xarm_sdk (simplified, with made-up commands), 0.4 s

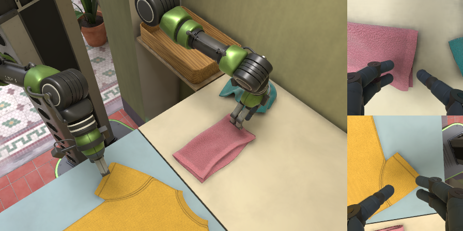R 330 -228 113, 0 0 -100, -91 42 0, 33, tips 0 -26 145, 12 24 147, -12 24 146. L 578 157 50, -5 -16 -99, 28 95 -16, 35, tips 0 26 145, 12 -25 146, -12 -25 146. Base. Camera 683 -412 776, -33 51 -79, 84 54 0
right.set_servo_cartesian([330.5, -227.9, 113.0, -179.8, -0.1, -114.9])
right.set_gripper_position(220)
right.move_thumb(0.0, -25.5, 145.4)
right.move_index(11.5, 24.2, 146.6)
right.move_middle(-11.5, 24.3, 146.5)
left.set_servo_cartesian([577.6, 157.5, 50.2, -170.5, -0.2, 163.4])
left.set_gripper_position(233)
left.move_thumb(0.0, 26.4, 145.2)
left.move_index(11.5, -25.1, 146.4)
left.move_middle(-11.5, -25.2, 146.3)
base.move(0.0, 0.0, 0.0)

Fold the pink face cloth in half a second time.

right.set_servo_cartesian([330.6, -228.0, 112.9, -179.8, -0.1, -114.9])
right.set_gripper_position(219)
right.move_thumb(0.0, -25.1, 145.3)
right.move_index(11.5, 23.9, 146.5)
right.move_middle(-11.5, 24.0, 146.4)
left.set_servo_cartesian([578.4, 154.8, 18.5, -170.4, 0.2, 164.2])
left.set_gripper_position(234)
left.move_thumb(0.0, 26.5, 145.2)
left.move_index(11.5, -25.5, 146.3)
left.move_middle(-11.5, -25.4, 146.3)
base.move(0.0, -0.2, 0.0)
